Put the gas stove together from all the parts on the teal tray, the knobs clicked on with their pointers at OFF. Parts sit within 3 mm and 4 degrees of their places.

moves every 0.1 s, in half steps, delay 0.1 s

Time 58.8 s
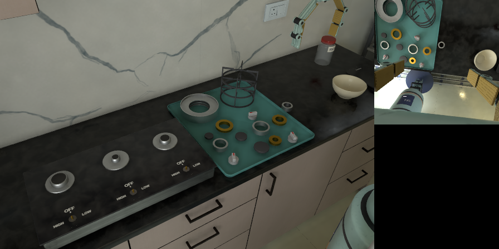C540 R610628519500600500587500550176e625481420

hold
R500504500
R500514500e500514500
R500528500e500530500
R500540500e500540500
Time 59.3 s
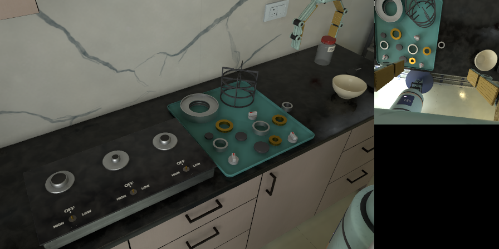C540 R610631519500600500587500550176e625482420

R500548500e500542503
R500552500e499544504
R500546500e499542502
R500540500e500540500
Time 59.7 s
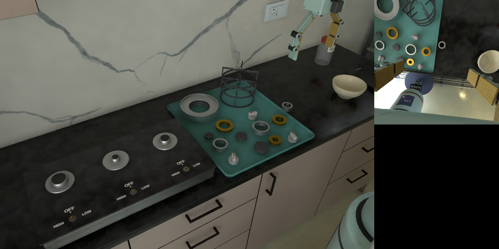C540 R610641519500600500587500550176e625492421

R500538500e501540498
R500540500e501540498
R500540500e500540500
R500538500e500540500
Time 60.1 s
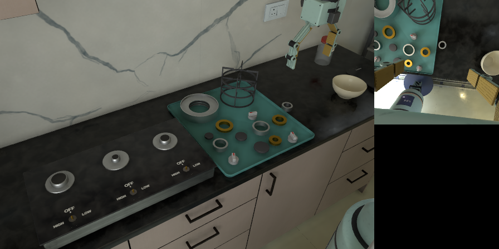C540 R610650519500600500587500550176e625500421

R500538500e501540498
R500540500e501540498
R500540500e500540500
R500536500e500540497
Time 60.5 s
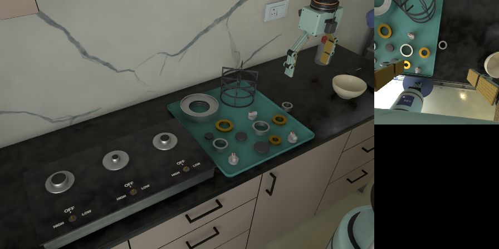C540 R610659519500600500587500550176e625509421

R500526500e501538493
R500514500e501522493
hold
hold
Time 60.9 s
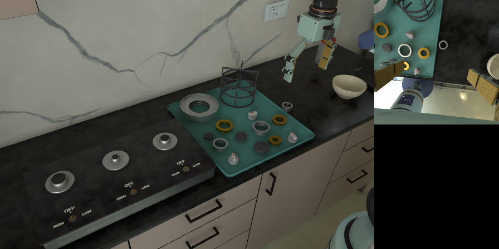C540 R610663519500600500587500550176e625517420

hold
hold
R487494497
R469490493
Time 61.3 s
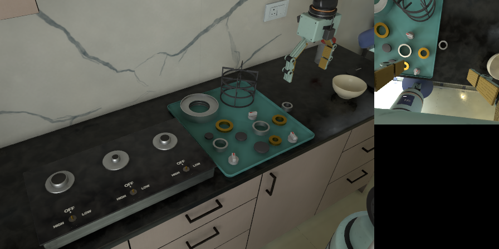C540 R609663519500600500587500550176e625516420

R442498488502504501500
R420510483502508501500
R407520480503510503500
R403524479503510503500
